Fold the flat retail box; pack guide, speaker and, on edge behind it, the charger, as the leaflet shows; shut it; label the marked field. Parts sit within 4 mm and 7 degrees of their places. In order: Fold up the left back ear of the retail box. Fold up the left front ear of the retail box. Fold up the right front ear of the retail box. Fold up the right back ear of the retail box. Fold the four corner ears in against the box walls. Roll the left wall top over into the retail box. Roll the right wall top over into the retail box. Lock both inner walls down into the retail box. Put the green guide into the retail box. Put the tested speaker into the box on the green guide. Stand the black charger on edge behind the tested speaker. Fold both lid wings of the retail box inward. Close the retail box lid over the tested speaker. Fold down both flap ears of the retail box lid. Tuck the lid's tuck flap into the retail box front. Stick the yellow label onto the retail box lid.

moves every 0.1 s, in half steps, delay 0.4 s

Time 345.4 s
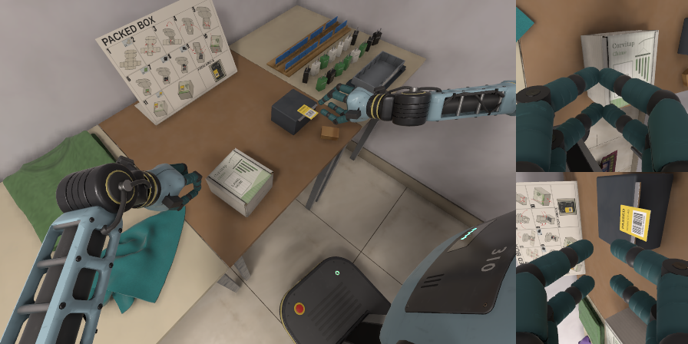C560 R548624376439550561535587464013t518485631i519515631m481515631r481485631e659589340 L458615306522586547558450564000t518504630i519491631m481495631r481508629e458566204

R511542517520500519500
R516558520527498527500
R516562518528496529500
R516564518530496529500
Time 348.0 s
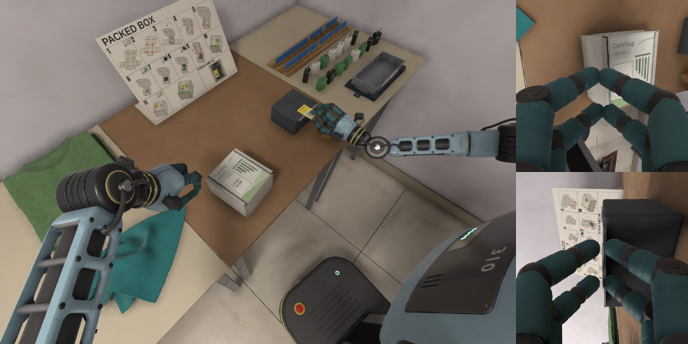C560 R547645389427500569500600500000t518492631i519509631m481507631r481491631e652612329 L458615306522586547558450564000t518504630i519491631m481495631r481508629e458566204

Rt500518489i500473482m500472482r500527482
Rt500512494i500481489m500479488r500520489
Rt500505498i500491496m500489495r500510495
Rt500499500i500500499m500498499r500502499
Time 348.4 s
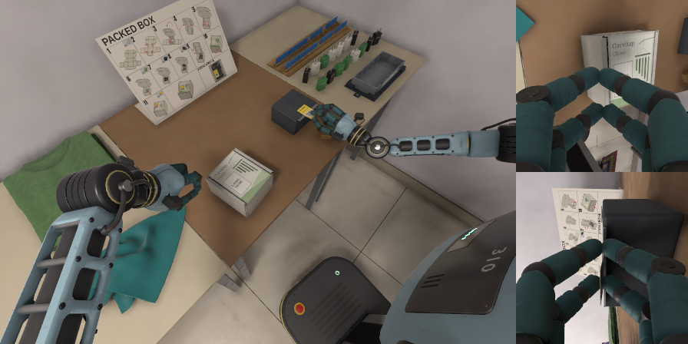C560 R547645389427500569500600500000t519494630i519506630m481507631r481493631e652612329 L458615306522586547558450564000t518504630i519491631m481495631r481508629e458566204

Rt500499500
R504500499m500498499r500502499
Rm500498499
Rt500504498i500494497m500493496r500507496
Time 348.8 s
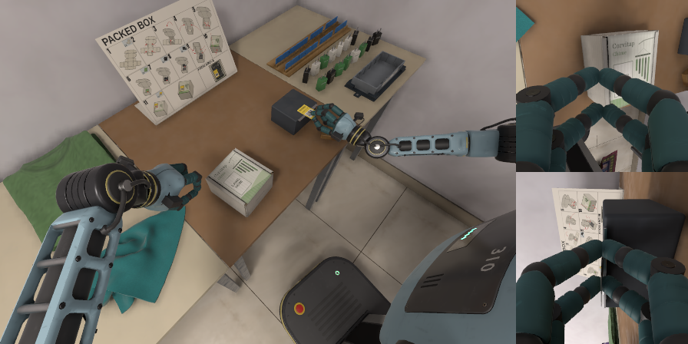C560 R547645389427500569500600500000t519494630i519506630m481505630r481493630e652612329 L458615306522586547558450564000t518504630i519491631m481495631r481508629e458566204

R502498498t500511494i500483491m500482489r500518490
Rt500513493i500480489m500479487r500520488
Rt500505497i500490495m500489494r500511494
Rt500498501i500501501m500499500r500501500
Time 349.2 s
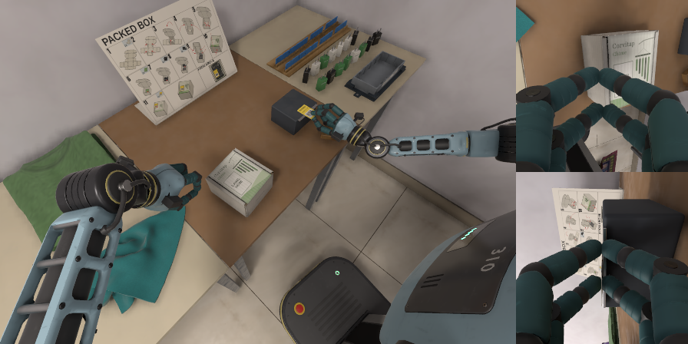C560 R547645389427500569500600500000t519493630i519507630m481506630r481493630e652612329 L458615306522586547558450564000t518504630i519491631m481495631r481508629e458566204

hold
Ri500501500m500499499 Lt500502500i500502499m500500499r500501500
R502494498t500503499i500496498m500495498r500505498 Lt500514502i500490501m500487502r500512502
R502490500t500510495i500485491m500484491r500516491 Lt500528502i500475501m500471502r500527502
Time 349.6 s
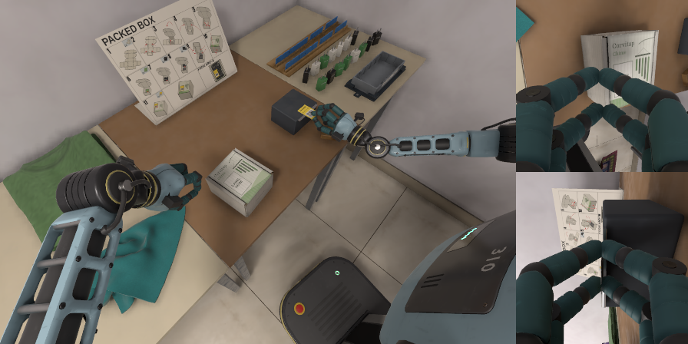C560 R547645389427500569500600500000t519494629i519505629m481505630r481494629e652612329 L458615306522586547558450564000t518504630i519491631m481495631r481508629e458566204

R502486498t500517490i500475484m500474483r500526483 Lt500529501i500470500m500467500r500530501
R502480498t500512493i500482489m500480487r500519488 Lt500522499i500478499m500476499
R502472498t500504498i500492496m500490494r500510495 Lr500511499
R500462498t500497501i500502501m500500499r500499500 Lm500496499r500504500
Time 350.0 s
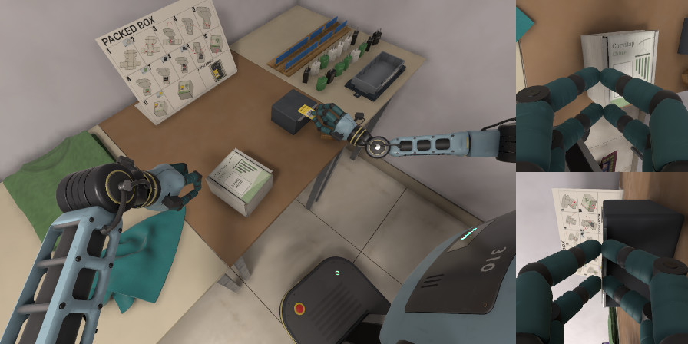C560 R547645389427500569500600500000t519493630i519506629m481506630r481493630e652611329 L458615306522586547558450564009t518512631i519487631m481489632r481513630e458566204

R500450498t500497501i500503501m500501500 Lt500501500i500499500
R492438490497500497500r500499500 L505500503
R476430470489500487500t500502499i500497498m500496498r500503498 L511504513r500499500
R457436445482498480500t500510495i500485492m500485492r500515492 L519506523t500499500m500501500
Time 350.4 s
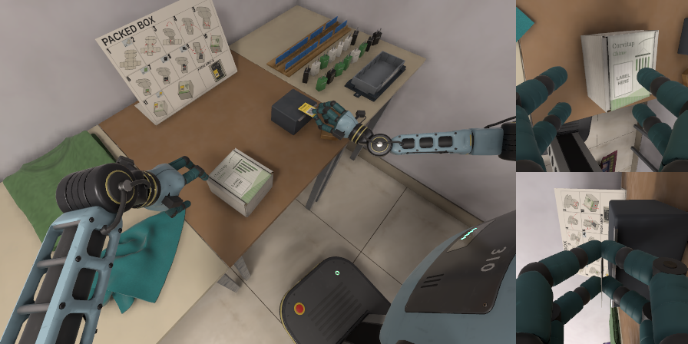C560 R547641389428500569501600500000t519494629i519505628m481506629r481494629e654610330 L458615306522586547558450564061t518539631i519462631m481461632r481539631e458566204

R438464420479494475500t500517490i500475484m500475483r500524484 L522508528i500501500
R425488405479494473500t500514492i500479487m500478485r500522486 L524508528
R418500398479494475500t500507497i500489494m500487493r500513493 L522508528
R418502398479494475500t500501500i500498499m500497498r500503498 L522508528
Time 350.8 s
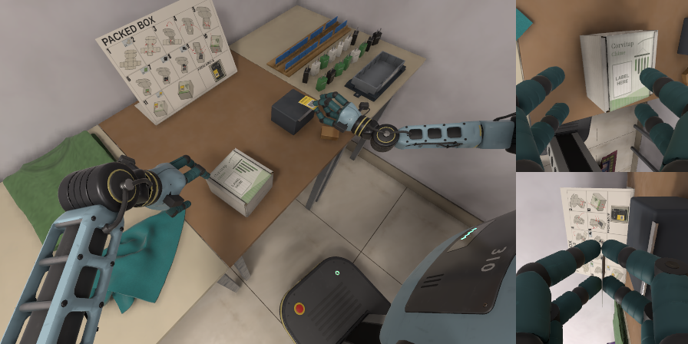C560 R545631386428506569505600496000t519492629i519506629m481506629r481493629e656605333 L460616307522586547558450564062t518539631i519461631m481461631r481539631e458566206

R418502398479494475500t500497502i500504502m500502501r500498501 L522508528
R418502398479494475500t500497501i500503501m500502501r500498501 L524508528
R418502398479494475500 L524508528
R418502400479494475500t500506497i500491495m500491495r500508495 L524508528
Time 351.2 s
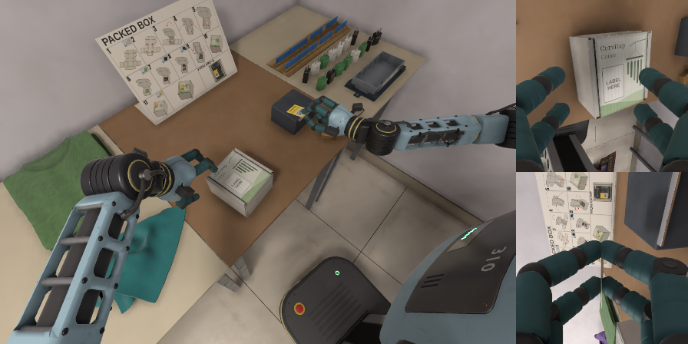C560 R531628370429525565520597484000t519494628i519505628m481505628r481494628e645609336 L463617313521586547558450564061t518538631i519462631m481461631r481539631e457566211

R420500400479494475500t500515493i500479488m500481488r500519488 L524508528
R420500400479496475500t500517490i500476484m500476483r500524483 L524508528
R420500400479496477500t500511495i500484491m500483490r500517491 L524508528
R418500400479496477500t500504499i500493497m500493497r500507497 L524508528
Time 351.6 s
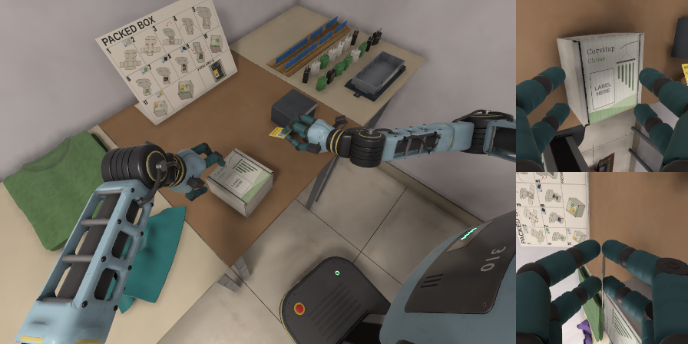C560 R516630352432544559535590473000t519491629i519508629m481507629r481492629e625615337 L467619318522586547558450564061t518538631i519462631m481461631r481539631e457566216

R420500400479496477500t500497502i500503502m500503502r500497502 L524508528
R433500415482496480500t500497501i500504501 L523506524500498502500
R461498446i500503501r500497501
R487498477495498495500t500502499i500497499m500498499r500502499 L509500506
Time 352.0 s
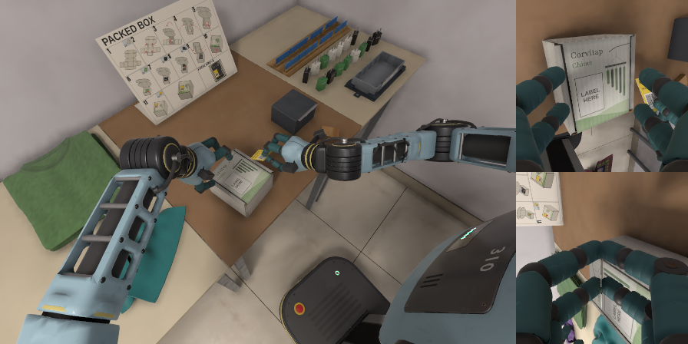C560 R502630335439561550548579463000t519494628i519505627m481505628r481494628e602617332 L471621323522586547558450564061t518538631i519462631m481461631r481539631e457567222

Rt500511495i500485492m500485491r500515492
Rt500518490i500475484m500475483r500525484
Rt500515492i500479487m500478486r500522486
Rt500507497i500488494m500487494r500513494
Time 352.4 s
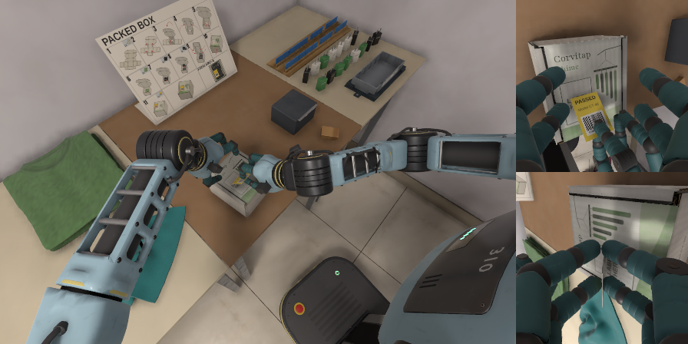C560 R491631321445572543557570457001t519491630i519508629m481507629r481491629e588615326 L474622327521586547558451565061t518538631i519462631m481461631r481539631e458567225

Rt500501500i500498499m500497499r500503499
R502500502t500497501i500503501m500503501r500498501
Rt500497501i500503501r500498501
hold
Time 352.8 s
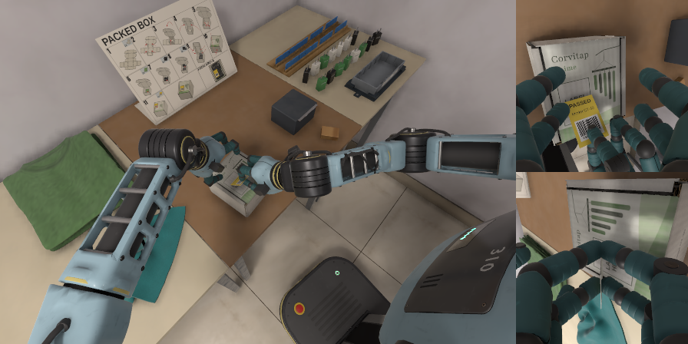C560 R491631321445572543557569456000t519495628i519505628m481505628r481494628e588615326 L474622327521586547558451565061t518538631i519462631m481461631r481539631e458567225

Rt500506497i500491496m500491496r500508496
Rt500514493i500480489m500480489r500520489
Rt500517490i500476484m500475484r500524484
Rt500511495i500484491m500483490r500517490
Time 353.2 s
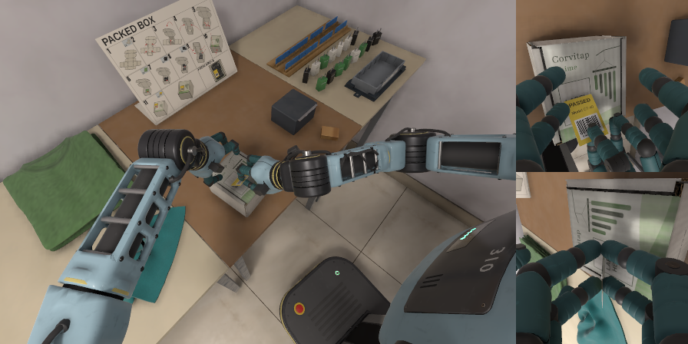C560 R491631321445572543557569456000t519492629i519507628m481507629r481492629e588615326 L474622327521586547558451565061t518538631i519462631m481461631r481539631e458567225

Rt500504499i500494497m500492496r500508496
Rt500497502i500504502m500502501r500498501
Rt500497501m500503501
Rr500498501
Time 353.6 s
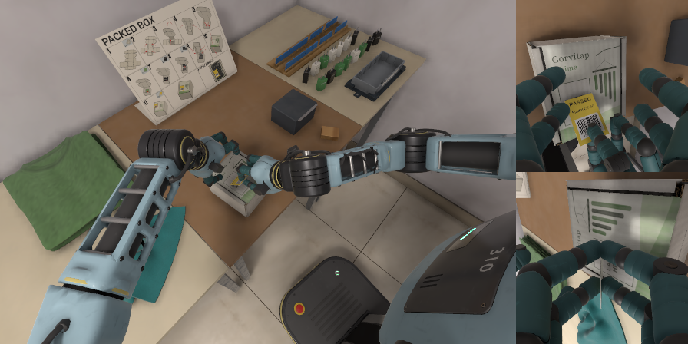C560 R491631322445572543557569457000t519494628i519504627m481505628r481494628e588615326 L474622327521586547558451565061t518538631i519462631m481461631r481539631e458567225

Rt500505497i500492496m500493496r500507496
Rt500514493i500481489m500482489r500518489
Rt500518490i500475484m500476484r500524484
Rt500511495i500483490m500483490r500517490
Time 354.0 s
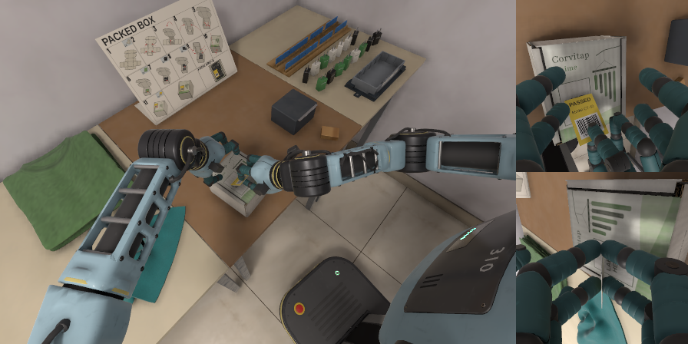C560 R491631322445572543557569456000t519491630i519507629m481507629r481492629e588615326 L474622327521586547558451565061t518538631i519462631m481461631r481539631e458567225

Rt500504498i500492496m500492496r500508496
Rt500498501i500502501m500502501r500498501
Rt500497502i500504502m500503502r500497502
hold
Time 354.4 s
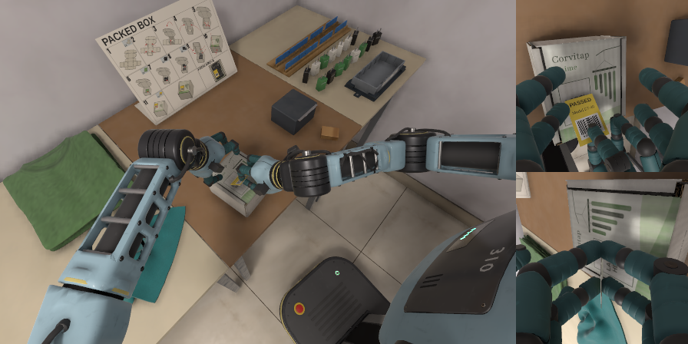C560 R491631322445572543557569456000t519494628i519505628m481505627r481494627e588615326 L474622327521586547558451565061t518538631i519462631m481461631r481539631e458567225

Rt500501500i500499500m500499500r500501500
Rt500510495i500486493m500487493r500514493
Rt500517491i500476485m500476485r500524485
Rt500515491
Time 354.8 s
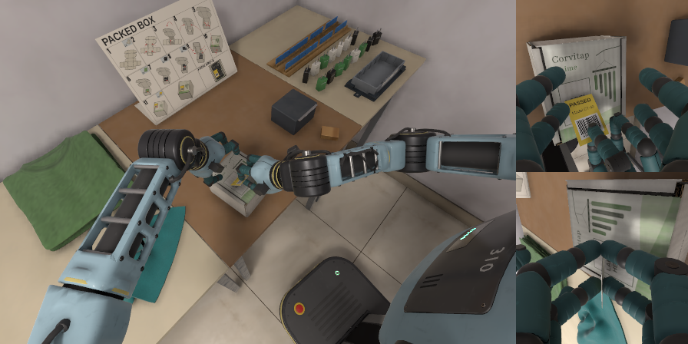C560 R491631322445572543557569456000t519491630i519507629m481507629r481492629e588615326 L474622327521586547558451565061t518538631i519462631m481461631r481539631e458567225

Rt500508496i500488493m500486493r500514493
Rt500501499i500497498m500496498r500504498
Rt500496501i500504501m500503501r500498501
Rr500498501
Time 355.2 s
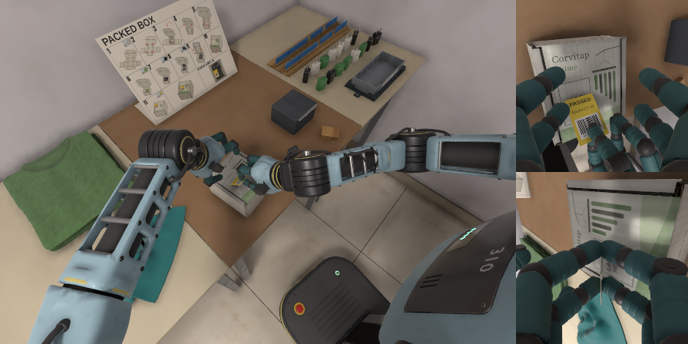C560 R491631322445572543557569457000t519494628i519505628m481505628r481494628e588615326 L474622327521586547558451565061t518538631i519462631m481461631r481539631e458567225

Rt500498501m500502501r500498501
Rt500505498i500492497m500493497r500507497
Rt500514493i500481489m500481489r500519489 Lt500495500i500505500m500505500r500495500
R500496502498500498500t500518491i500475485m500475484r500525484 L502500500
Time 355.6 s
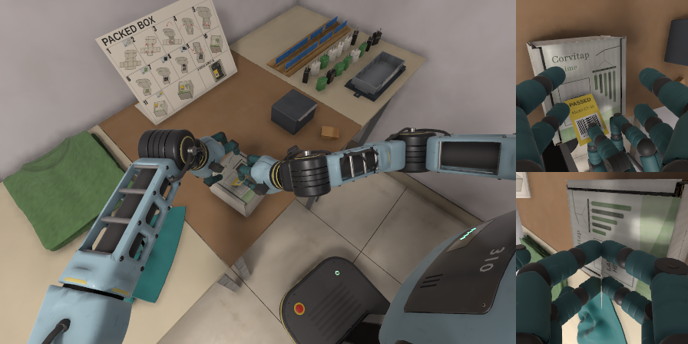C560 R491631322445572543557569456000t519492629i519507628m481506628r481493628e588615326 L474622327521586547558451565061t518538631i519462631m481461631r481539631e458567225

R495494505495500495500t500513493i500481488m500479487r500521487 L502504500t500495500i500505500m500505500r500495500
R492494506494500492500t500506497i500490495m500489494r500511494 L502506502t500495500i500505500m500505500r500495500
R490494508494498492500t500500501i500499500m500498499r500502499 L503506503t500495500i500505500m500505500r500495500
R492492508494500492500t500497502i500504502m500503501r500497501 L503506503t500495500i500505500m500505500r500495500
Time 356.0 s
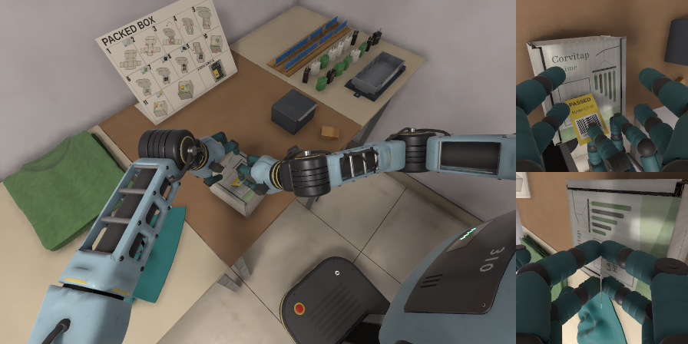C560 R491631322445572543557569456000t519494628i519505627m481505628r481493628e588614326 L474622327521586547558451565056t518536631i519464631m481463631r481537631e458567225

R492492508494500492500t500497501 L503506503t500495500i500505500m500505500r500495500
R492492506494500492500m500502501 L502506502t500495500i500505500m500506500r500495500
R492494506494500492500t500507497i500490495m500491496r500509496 L502506502t500495500i500505500m500506500r500495500
R490494508494500492500t500516492i500478487m500479488r500521488 L502506502t500495500i500505500m500506500r500495500
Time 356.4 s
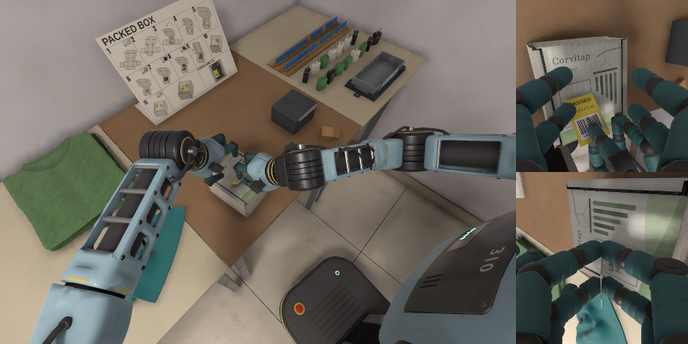C560 R489631323448576540560566454000t519493629i519505628m481505628r481493628e586613326 L474623328521586547558451565046t518531631i519468631m481468631r481532631e458567226

R490494506494500490500t500517490i500476484m500476484r500524484 L502506502t500495500i500506500m500506500r500495500
R492492508494498490500t500510495i500485492m500484491r500516491 L502506502t500495500i500505500m500506500r500495500
R492494506494498492500t500503499i500494497m500493497r500507497 L503506503t500495500i500505500m500506500r500495500
R495500505t500501500i500498499m500497499r500503499 L506512501t500495500i500505500m500506500r500496500
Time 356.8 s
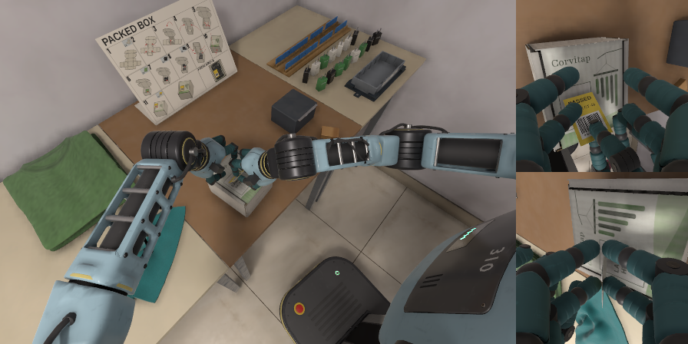C560 R487630324453580536564560452000t519493629i519505628m481506628r481493628e582610325 L474625328521586547558451565033t518524631i519475631m481475631r481526631e458568227

R500510502498500498500t500504498i500493496m500492496r500508496 L508520500t500495500i500505500m500506500r500496500e501502506
R512524492t500506496i500489493m500489493r500512493 L507528497t500495500i500505500m500506500r500496501
R522534484t500504497i500492495m500491495r500509495 L507530497t500495500i500505500m500506500r500501501
R524540483t500501499i500497498m500496498r500504498 L506532499t500495500i500505500m500506500r500502500
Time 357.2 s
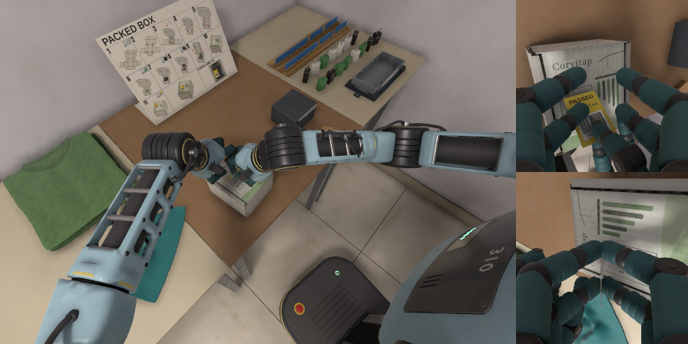C560 R485629325457584533567554450000t519494629i519505628m481505628r481493628e579608325 L473626329521586547558450565021t518518631i519481631m481482631r481519631e458569227

R520538486t500496502i500505502m500503501r500497501 L504528499t500495500i500505500m500506500
R512526492r500497501 L502526498t500495500i500505500m500506500
R507512497m500503501 L502524498t500495500i500505500
R504504499t500507497i500490496m500491496r500510496 L502522498i500505500
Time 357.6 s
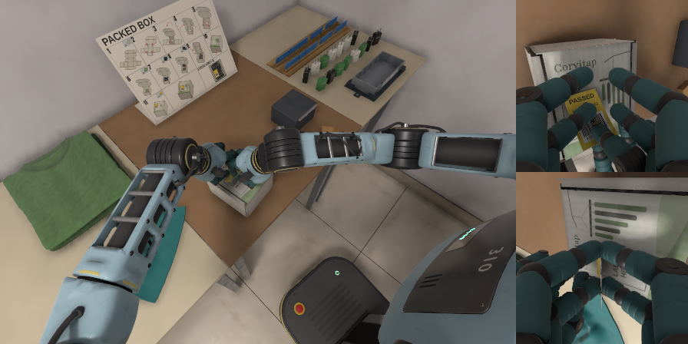C560 R487634324457584533567554449000t519493628i519505627m481505628r481493628e581611325 L474631329521586547558450565009t518512631i519486631m481489631r481516631e458570228

Rt500516492i500478488m500479488r500521488 L502518500t500497499i500505498m500505498r500495499
Rt500518490i500475484m500475484r500524484 L504516501t500490495i500517492m500516492r500483494
Rt500513493i500481488m500479487r500520488 L504514499t500494497i500509495m500508496r500491497
Rt500506497i500490495m500489494r500511494 Lt500497499i500505498m500501500r500498500
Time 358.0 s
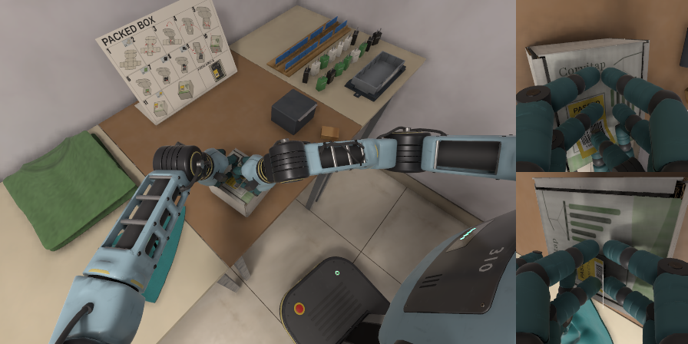C560 R488638323457584533568554450003t519490630i519509629m481508629r481491629e583612324 L474636328521586547558451565000t518506631i519491631m481495632r481518631e458572228

Rt500499501i500500501m500498500r500502500 L502504498
Rt500496502i500505502m500503502r500497502 Li500504498
Rm500503501 Lt500497498m500499500r500497499
Li500503498
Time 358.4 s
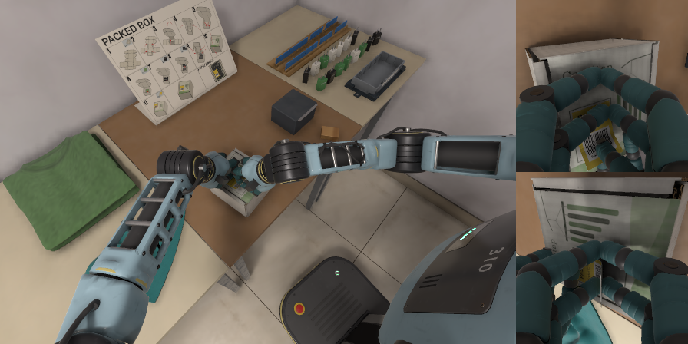C560 R489638323457584533568554450000t519494628i519504627m481505628r481494627e583612324 L474638329521586547558451565000t518505631i519494631m481501629r481512630e458573229

Rt500507497i500490495m500491495r500509495 Lm500499500
Rt500516492i500478487m500479487r500521487 Lt500497499
Rt500518490i500475484m500475483r500524484
Rt500514492i500480488m500478486r500520487 Lt500498499i500502499
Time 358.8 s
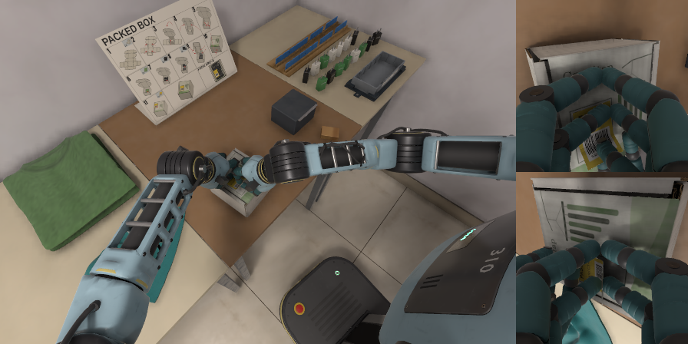C560 R489638323457584533568554450001t519490630i519508629m481507629r481492629e583612324 L474639329521586547558450564000t518506631i519494630m481501629r481514631e458573229

Rt500507497i500489495m500488494r500511494
Rt500501500i500499500m500497499r500502499
Rt500496502i500504502m500503502r500496502
Rt500497501
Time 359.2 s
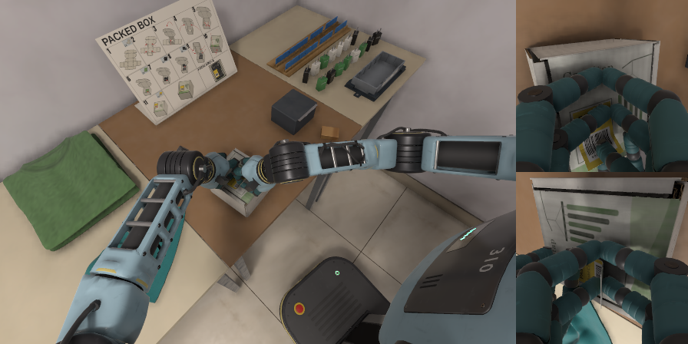C560 R489638323457584533568554450000t519494628i519504627m481505628r481494627e583612324 L474639329521586547558450564000t518506631i519494630m481501628r481514630e458573229

Rm500502501
Rt500506497i500491496m500491496r500509496 Lm500500501
Rt500515492i500480488m500480488r500521488
Rt500517490i500476484m500475483r500525484 Lt500498499
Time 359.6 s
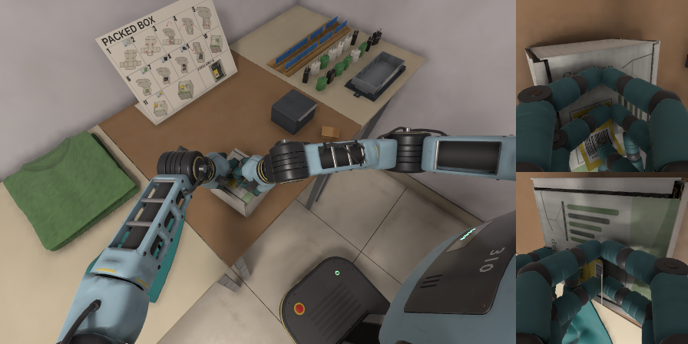C560 R489638323457584533568554450000t519492630i519507629m481507629r481492628e583612324 L474639329521586547558450564000t518506631i519494630m481501628r481514630e458573229

Rt500511494i500484490m500482489r500517490
Rt500504499i500494497m500491496r500508497 Li500501499
Rt500497502i500504502m500501501r500498501
Rt500497502i500504502r500497501
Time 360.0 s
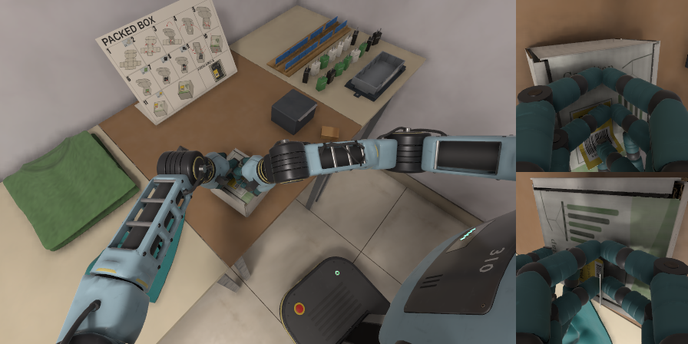C560 R489638323458584533568554450000t519494628i519505628m481506629r481494628e583612324 L474639329521586547558450564000t518506631i519494630m481501628r481514630e458573228

Rm500501500 Lt500499499
Rt500502499i500497499m500497499r500502499 Lm500499500
Rt500511495i500485492m500486492r500514492
Rt500518490i500475484m500476484r500524484
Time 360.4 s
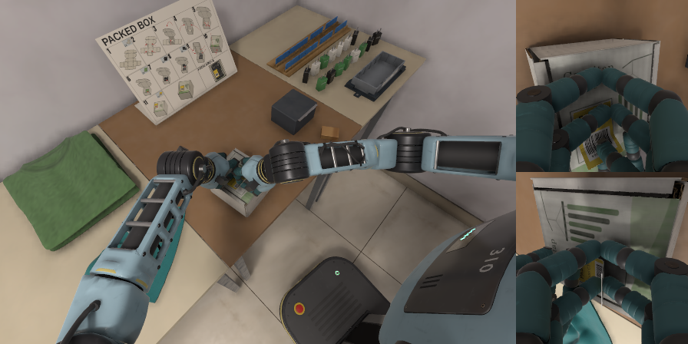C560 R489638323457584533568554450000t519492630i519507629m481507629r481493629e583612324 L474639329521586547558450565000t518506630i519493630m481502629r481514631e458573228

Rt500514492i500479487m500478486r500521487 L502502498
Rt500507496i500488494m500487493r500512494
Rt500501500i500498499m500497499r500502499
Rt500497501i500503501m500503501r500497501
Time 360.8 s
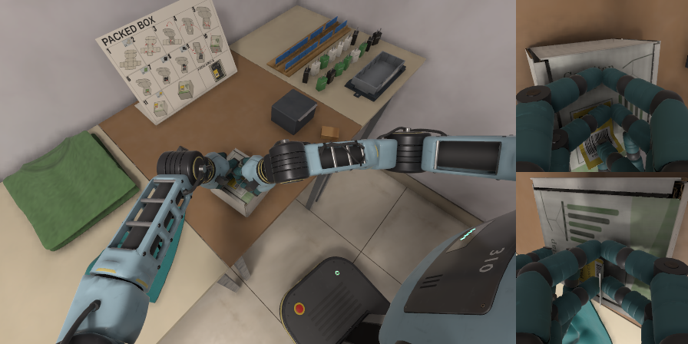C560 R489638323458584533568554450000t519494629i519505628m481506628r481494628e583612324 L474639329521586547558450565000t518507630i519493629m481501628r481514631e458573229

Rt500497501i500503501r500497501 Lm500499501
Rr500498501 Lt500498500
Rt500505498i500493497m500494497r500506498
Rt500513494i500482490m500482490r500518491
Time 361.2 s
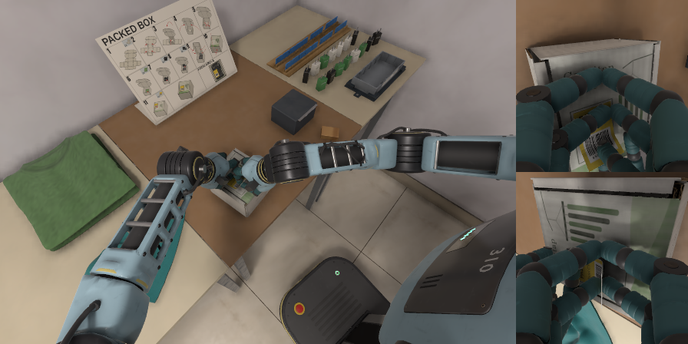C560 R489638323457584533568554450000t519493629i519506628m481506628r481493628e583612324 L474639329521586547558450565000t518507630i519493629m481502628r481514631e458573228

Rt500518490i500475484m500475483r500525484
Rt500512493i500482489m500480488r500518489
Rt500505498i500492496m500489495r500509496
Rt500498501i500501501m500499500r500499501
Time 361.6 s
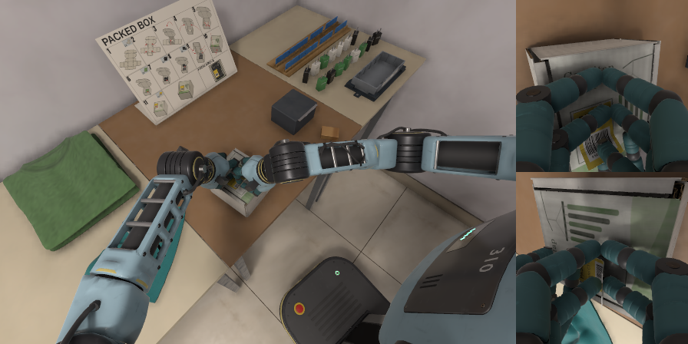C560 R489638323458584533568554450000t519494629i519505628m481507628r481494628e583612324 L474639329521586547558450565000t518506631i519493629m481502628r481514631e458573228

Rt500497501i500504501m500502501r500496501
Rt500497501r500497501
Rt500499500i500501500m500499500r500499500
Rt500509496i500488494m500487494r500513494
Rt500517491i500477486m500477486r500523486
Rt500516491i500477486m500476484r500524485
